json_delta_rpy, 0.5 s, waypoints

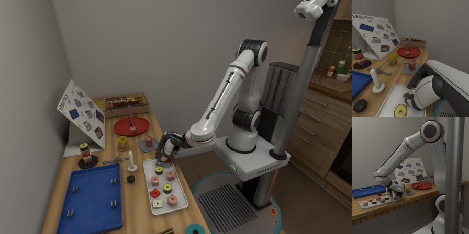R 562 8 881, 51 -12 -85, -18 -98 3, 6, tips 21 47 176, 22 86 178, 9 62 105, -14 57 94, -31 56 85. Base. Camera 768 667 1481, -36 -80 -48, -91 41 0

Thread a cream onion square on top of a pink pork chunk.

{"arm": {"position": {"x": -0.1, "y": -0.5, "z": -3.4}, "rotation": {"roll": 0.0, "pitch": -0.3, "yaw": 0.2}, "grip": 0.01, "thumb": {"thumb_x": 0.2, "thumb_y": 4.1, "thumb_z": 0.0}, "index": {"index_x": 0.2, "index_y": -4.0, "index_z": -0.3}, "middle": {"middle_x": 0.0, "middle_y": -0.2, "middle_z": -0.3}, "ring": {"ring_x": -0.1, "ring_y": -0.1, "ring_z": 0.0}, "little": {"little_x": 0.2, "little_y": 0.2, "little_z": -0.3}}, "base": {"forward": 0.0, "left": 0.1, "turn_left": 0.0}}
